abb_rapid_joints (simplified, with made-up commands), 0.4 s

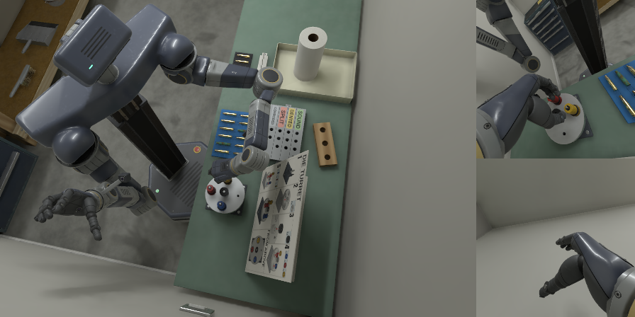R joints 8 29 12 141 1 -12 6, 350 -304 616, 82 -26 50, -52 -1 85, 96, tips 15 -12 123, 21 106 124, 4 106 125, -13 107 122, -28 104 102. L joints 29 79 -80 85 115 -95 -82, 391 58 172, 0 0 -100, 78 63 0, 35, tips 16 -21 124, 24 -72 125, 6 -71 125, -10 -40 63, -22 -39 58. Torso joints 634. Base. Camera 700 -117 1271, -26 21 -94, 75 66 -6
T_ROB_R: MoveAbsJ [7.7,28.7,12.3,140.7,0.9,-11.8,5.6], v10, fine, tool0;
T_ROB_R: g_MoveTo 96.0;
T_ROB_R: Set_thumb [14.9,-12.1,123.1];
T_ROB_R: Set_index [21.1,105.7,124.2];
T_ROB_R: Set_middle [4.0,106.3,125.3];
T_ROB_R: Set_ring [-12.5,106.7,121.6];
T_ROB_R: Set_little [-28.1,104.4,102.2];
T_ROB_L: MoveAbsJ [28.7,78.9,-79.8,84.8,114.8,-95.3,-82.4], v10, fine, tool0;
T_ROB_L: g_MoveTo 35.2;
T_ROB_L: Set_thumb [16.0,-21.5,124.3];
T_ROB_L: Set_index [23.9,-71.9,125.2];
T_ROB_L: Set_middle [6.2,-71.4,125.0];
T_ROB_L: Set_ring [-9.8,-40.4,62.7];
T_ROB_L: Set_little [-21.7,-39.2,58.4];
Set_torso [634.1];
Set_base [0.0,0.0,0.0];

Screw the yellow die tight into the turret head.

T_ROB_R: MoveAbsJ [7.7,28.6,12.3,140.7,0.9,-11.7,5.6], v10, fine, tool0;
T_ROB_R: Set_thumb [14.9,-12.0,123.1];
T_ROB_R: Set_ring [-12.6,106.7,121.6];
T_ROB_L: MoveAbsJ [31.7,82.9,-75.4,88.5,117.8,-92.9,-70.1], v150, fine, tool0;
T_ROB_L: g_MoveTo 35.0;
T_ROB_L: Set_thumb [16.3,-21.6,124.2];
T_ROB_L: Set_index [23.9,-71.8,125.2];
T_ROB_L: Set_middle [6.7,-71.5,125.0];
T_ROB_L: Set_ring [-9.8,-40.5,65.3];
T_ROB_L: Set_little [-21.1,-39.2,59.2];
Set_base [0.1,-0.2,0.0];
